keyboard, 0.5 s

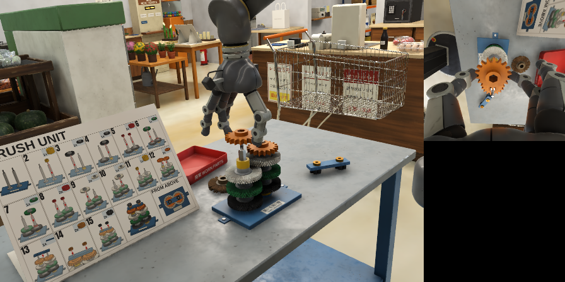R 43 299 833, 0 100 0, -67 0 75, 69, tips 0 -50 176, 30 94 176, 0 42 178, -30 95 176. Base. Camera 1306, -3 35 94, 100 9 0

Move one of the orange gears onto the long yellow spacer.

> f37 x15
